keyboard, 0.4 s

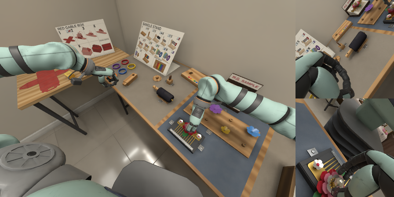R 179 455 183, 1 100 0, -58 0 -81, 24, tips 12 20 104, 20 57 106, 5 58 105. L -189 324 338, 0 100 0, -86 0 -51, 0, tips 15 -33 90, 17 -42 91, 6 -37 57. Base. Camera 1316, -5 79 62, 100 6 0

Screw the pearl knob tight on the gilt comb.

R> a1 w1 q47 x1 thumb 0 1 0
